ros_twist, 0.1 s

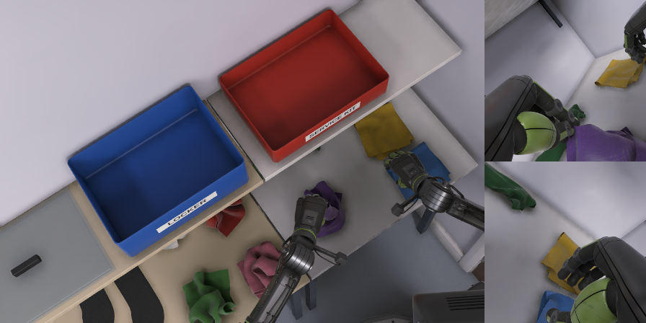R 479 -271 82, 24 -4 -97, 96 -10 24, 37, tips 15 21 125, 21 73 126, 4 73 125, -12 73 122, -28 75 109. L 499 -24 171, 29 -33 -90, -59 68 -44, 0, tips 16 -52 123, 24 -55 127, 3 -46 125, -12 -47 122, -28 -49 110. Base. Camera 51 321 1932, 36 -13 -92, -55 -83 -10

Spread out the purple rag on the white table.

right_twist: {linear: {x: 0.000, y: 0.000, z: 0.000}, angular: {x: 0.00, y: 0.00, z: 0.00}}
right_gripper: {position: 0.037}
right_thumb: {thumb_x: 0.000, thumb_y: 0.000, thumb_z: 0.000}
right_index: {index_x: 0.000, index_y: 0.000, index_z: 0.000}
right_middle: {middle_x: 0.000, middle_y: 0.000, middle_z: 0.000}
right_ring: {ring_x: 0.000, ring_y: 0.000, ring_z: 0.000}
right_little: {little_x: 0.000, little_y: 0.000, little_z: 0.000}
left_twist: {linear: {x: -0.032, y: -0.013, z: 0.100}, angular: {x: -0.30, y: -0.28, z: 0.49}}
left_gripper: {position: 0.000}
left_thumb: {thumb_x: 0.000, thumb_y: 0.000, thumb_z: 0.000}
left_index: {index_x: 0.000, index_y: 0.000, index_z: 0.000}
left_middle: {middle_x: 0.000, middle_y: 0.000, middle_z: 0.000}
left_ring: {ring_x: 0.000, ring_y: 0.000, ring_z: 0.000}
left_little: {little_x: 0.000, little_y: 0.000, little_z: 0.000}
cmd_vel: {linear: {x: 0.000, y: 0.000}, angular: {z: 0.00}}
